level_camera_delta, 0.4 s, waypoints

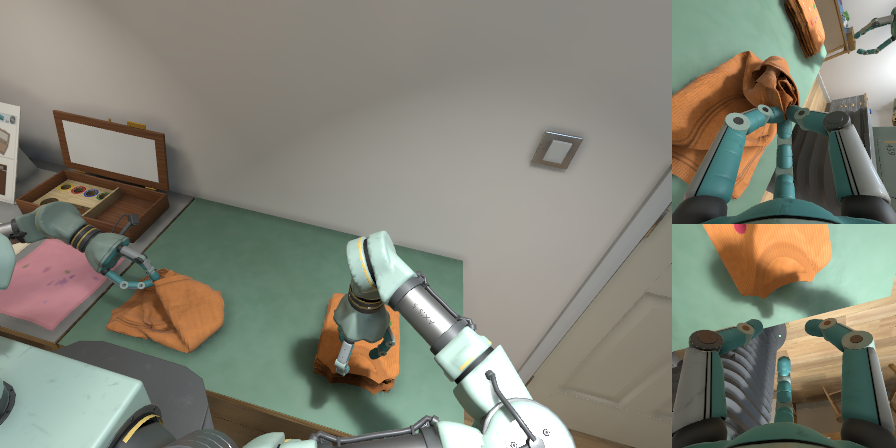R 95 633 403, 0 100 0, 50 0 -87, 55, tips 0 -36 147, 31 18 147, -31 18 147. L -356 699 605, 86 46 -23, 45 -89 -12, 1, tips 0 12 145, 6 -4 144, -6 -3 143. Base. Camera 819, 6 63 77, 100 -10 0

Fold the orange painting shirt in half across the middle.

R500500500500500500501t500500500i500500500m501500500 L474529506497500491499t500487493i485509490m515509490 B500500500
